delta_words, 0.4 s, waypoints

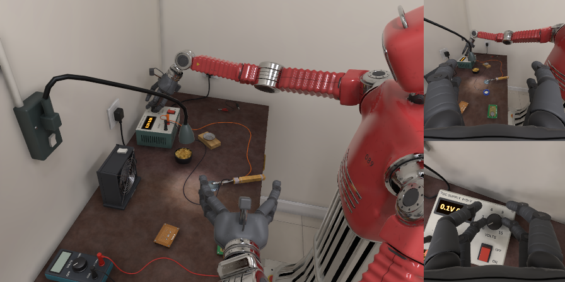R -206 681 1115, -57 82 -10, -18 -1 98, 42, tips 19 -29 146, 18 29 147, -18 21 149, -18 -21 149. L 83 463 443, 5 10 99, 100 -1 -5, 126, tips 18 74 147, 18 -74 147, -18 -74 147, -18 74 147. Camera 1553, 4 61 79, 100 -6 0

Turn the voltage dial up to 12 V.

R left 1 down 2 away 5 cw 27 tipright 1 open 1t500500500i500500500m500484495r500515496 L right 0
